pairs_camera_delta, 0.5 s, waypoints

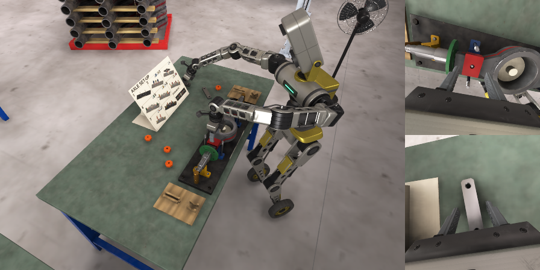R -146 -395 1845, -49 44 75, 35 -69 64, 61. L 62 3 1272, -2 67 74, 44 -66 61, 58. Base. Camera 1933, 1 -68 -74

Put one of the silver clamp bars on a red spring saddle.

R: position x=+0 y=+0 z=+0 grip=-41
